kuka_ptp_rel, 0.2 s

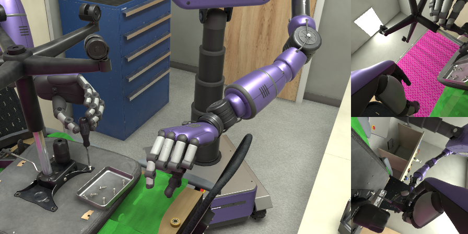R joints -23 107 -44 104 -128 -67 115, 533 -665 915, 96 16 -24, -15 99 6, 26, tips 26 56 218, 37 107 219, 7 108 219, -21 102 213, -48 106 191. L joints 59 -15 -93 49 120 19 -69, 811 -474 846, 55 -51 -66, -27 64 -72, 45, tips 27 -33 218, 27 -131 220, 11 -76 130, -17 -70 116, -37 -68 104. Torso joints 506. Camera 1647 -705 1605, -81 26 -52, 29 96 2

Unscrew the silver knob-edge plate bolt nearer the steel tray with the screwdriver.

R: PTP_REL {A1 0.09, A2 0.75, A3 0.10, A4 -0.51, A5 -1.43, A6 -0.84, A7 1.19}
R: GRIP(10.8)
L: PTP_REL {A1 0.03, A2 0.12, A3 -0.03, A4 0.22, A5 0.14, A6 0.09, A7 -0.12}
